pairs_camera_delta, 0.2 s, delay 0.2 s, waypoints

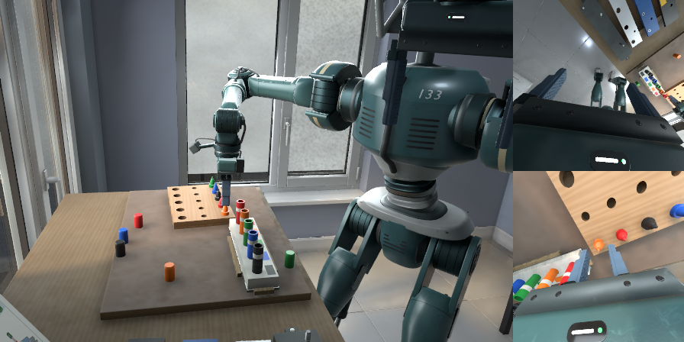R -82 72 1050, -5 94 33, -8 -34 94, 35. L 202 -51 425, -5 94 33, -71 -26 65, 110. Base. Camera 509, 4 -94 -34

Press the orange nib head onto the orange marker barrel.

R: position x=-1 y=+28 z=+10 rotation rx=+0.0 ry=+0.1 rz=+0.0 | L: position x=+0 y=+0 z=+0 | base forward=+0 left=+0 turn_left=+0.0
